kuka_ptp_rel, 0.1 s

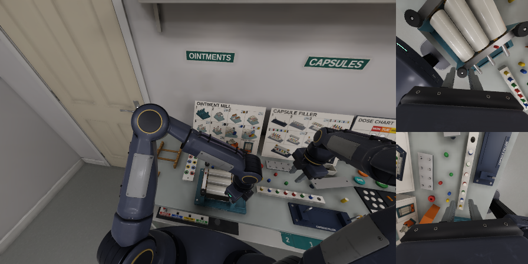R joints -25 17 -46 102 -8 59 60, 412 -341 174, 0 0 -100, -97 -26 0, 31. L joints -20 52 46 105 -51 67 139, 299 -98 119, 0 0 -100, 73 -69 0, 31. Torso joints 590. Base. Camera 54 14 708, 71 13 -69, 18 -98 0

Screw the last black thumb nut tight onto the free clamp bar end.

R: PTP_REL {A1 -0.05, A2 -0.04, A3 -0.01, A4 -0.05, A5 -0.03, A6 0.10, A7 0.04}
L: PTP_REL {A1 -0.62, A2 -0.52, A3 -0.94, A4 -0.06, A5 0.85, A6 -0.43, A7 5.89}
L: GRIP(0.3)
